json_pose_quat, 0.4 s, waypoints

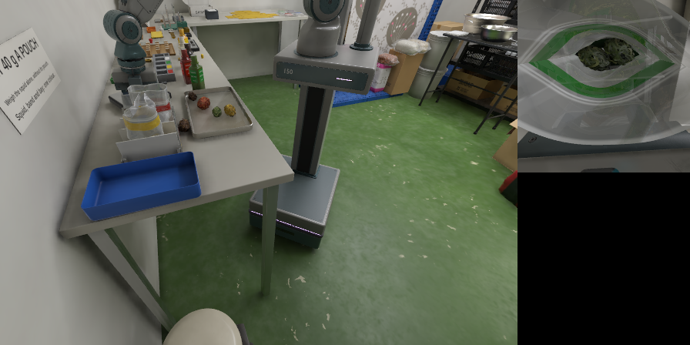R 544 -417 893, 5 -6 -100, -68 73 -8, 58. Base. Camera 1029 191 1236, -69 -30 -66, -40 92 0
{"arm": {"position": [0.544, -0.417, 0.893], "rotation": [0.013, -0.369, 0.929, -0.036], "gripper": 0.058}, "base": [0.000, 0.000, 0.000]}

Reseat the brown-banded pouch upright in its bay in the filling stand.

{"arm": {"position": [0.543, -0.418, 0.891], "rotation": [0.011, -0.368, 0.929, -0.036], "gripper": 0.063}}
